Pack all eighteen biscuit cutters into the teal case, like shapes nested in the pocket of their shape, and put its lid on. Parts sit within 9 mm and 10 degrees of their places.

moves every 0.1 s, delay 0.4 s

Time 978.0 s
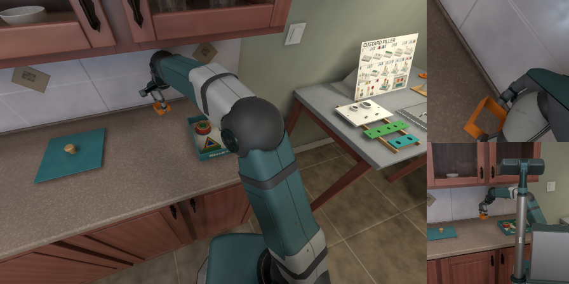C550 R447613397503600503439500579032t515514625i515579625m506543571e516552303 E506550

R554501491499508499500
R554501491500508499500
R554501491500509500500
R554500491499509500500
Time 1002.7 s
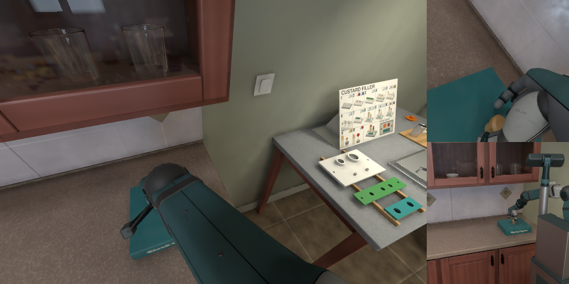C541 R460614315501600501438500578028t515517624i516577626m507543573e533539226 E562541

R519468469500499500500i499501500
R519469470
R516474475499499500500
R512481482
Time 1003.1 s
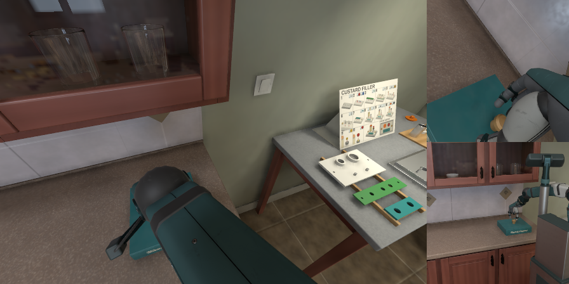C541 R463605304500600500436500577031t515515624i516579626m507544574e540537217 E562541

R506490490
R502496496
hold
hold
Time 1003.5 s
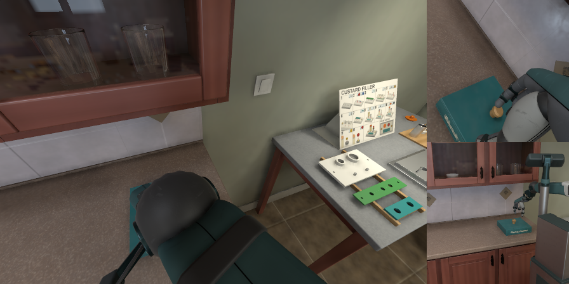C541 R471592292499600501435499576032t515514624i515579626m507544574e550537205 E562541

hold
hold
hold
hold
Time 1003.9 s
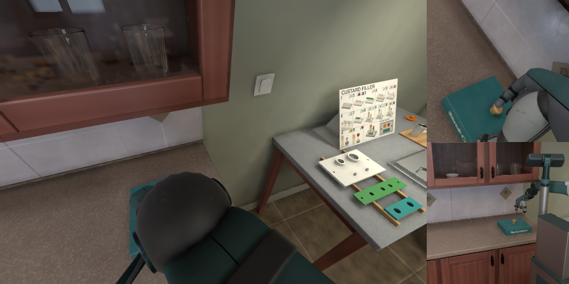C541 R472589289500600500435500576032t515514624i515579626m507544574e552537203 E562541

hold
hold
hold
hold
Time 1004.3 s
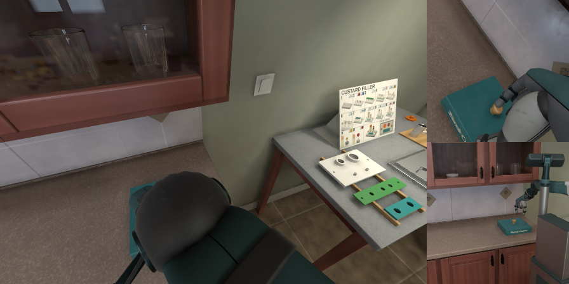C541 R472589289500600500435500576032t515514624i515579626m507544574e552537203 E562541

hold
hold
hold
hold
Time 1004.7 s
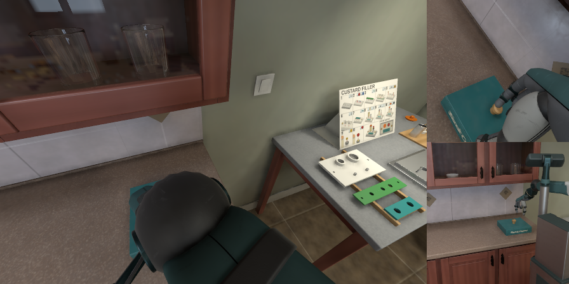C541 R472589289500600500435500576032t515514624i515579626m507544574e552537203 E562541

done
